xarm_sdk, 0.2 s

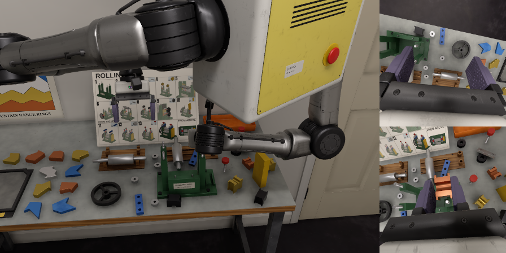R 219 13 222, 71 -42 -56, -51 -86 0, 29. L 316 186 310, -40 24 -88, 50 87 0, 94. Base. Camera -422 521 830, 66 -48 -57, -59 -81 -1
right.set_servo_cartesian([218.9, 12.9, 221.6, 179.7, -56.1, -30.2])
right.set_gripper_position(258)
left.set_servo_cartesian([316.1, 186.3, 310.5, 179.9, -27.9, 150.0])
left.set_gripper_position(850)
base.move(0.0, 0.0, 0.0)

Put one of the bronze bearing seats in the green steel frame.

right.set_servo_cartesian([218.7, 12.6, 194.7, 180.3, -56.6, -31.4])
right.set_gripper_position(0)
left.set_servo_cartesian([316.1, 185.8, 310.4, 179.9, -27.9, 150.0])
base.move(-0.1, -0.2, 0.0)
